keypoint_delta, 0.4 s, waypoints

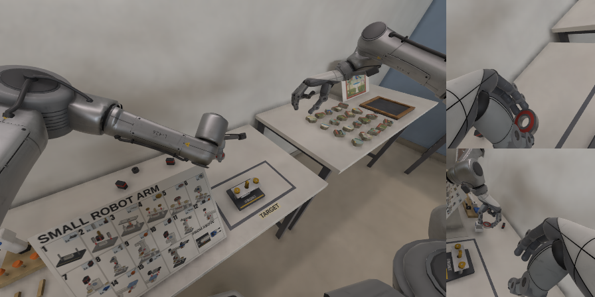R 307 286 556, -23 96 -14, -93 -18 31, 38, tips 14 23 134, 25 78 135, 7 77 136, -11 43 72. L -15 448 481, 6 100 4, 13 4 -99, 38, tips 13 -18 134, 26 -71 136, 6 -72 135, -11 -47 60. Base. Camera 637, 0 66 75, 100 0 0

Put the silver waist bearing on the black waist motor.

R500500500496500502504501499t500500500m500501500r500500499 L589512449498499514499501485t500484498i498510497m501505499r500500500 B500500500
